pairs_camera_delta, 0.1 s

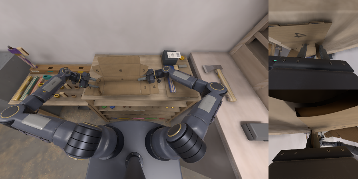R 43 -88 819, -92 20 35, -1 86 -51, 3. L -302 -45 799, 72 25 64, 2 -94 35, 42. Base. Head 1 60. Camera 692, 0 -50 -86

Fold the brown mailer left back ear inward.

R: position x=+1 y=-1 z=+1 rotation rx=+0.4 ry=+0.4 rz=+0.8 grip=-3 | L: position x=+5 y=-1 z=-12 rotation rx=-1.1 ry=-1.1 rz=+0.1 grip=+28 | base forward=+0 left=+0 turn_left=+0.0
